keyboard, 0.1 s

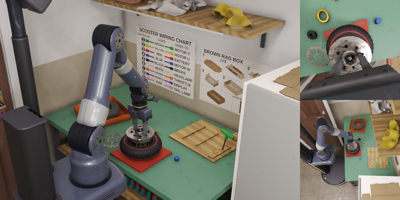R -53 922 1506, 1 100 0, 73 0 -68, 50. Base. Camera 1060, 0 45 89, 100 1 0

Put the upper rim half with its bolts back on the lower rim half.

> f2 x10
